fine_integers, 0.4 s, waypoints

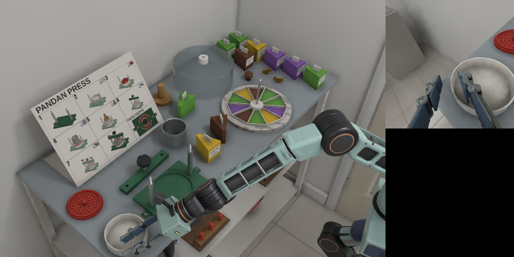R 696 507 907, 63 55 -54, 66 -75 0, 36. Base. Camera 264 971 1941, 32 -64 -69, -89 -45 0
69633,50725,90745,-23377,-8788,-12764,3640,0,0,0

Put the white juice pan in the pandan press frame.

69893,50976,88644,-23371,-8773,-12780,2841,1,0,0
